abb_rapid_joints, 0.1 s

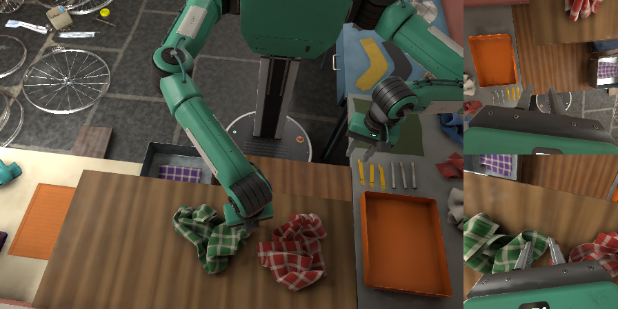R joints 99 9 -103 51 -76 87 -160, 762 -60 443, 0 0 -100, -35 94 0, 34. L joints 83 48 -65 115 86 -103 50, 549 215 501, 16 -6 -98, -25 -97 1, 34. Torso joints 806. Base. Camera 1001 -59 1277, -46 -7 -88, -14 99 -1
T_ROB_R: MoveAbsJ [99.5,8.6,-102.7,51.2,-75.8,86.9,-159.5], vmax, fine, tool0;
T_ROB_R: g_MoveTo 34.2;
T_ROB_L: MoveAbsJ [82.9,47.9,-64.7,114.5,86.3,-103.2,49.6], vmax, fine, tool0;
T_ROB_L: g_MoveTo 34.2;
Set_torso [806.4];
Set_base [0.0,0.0,0.0];

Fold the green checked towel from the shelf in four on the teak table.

T_ROB_R: MoveAbsJ [99.3,8.7,-102.7,51.3,-76.0,86.6,-159.4], vmax, fine, tool0;
Set_base [0.1,0.1,0.0];
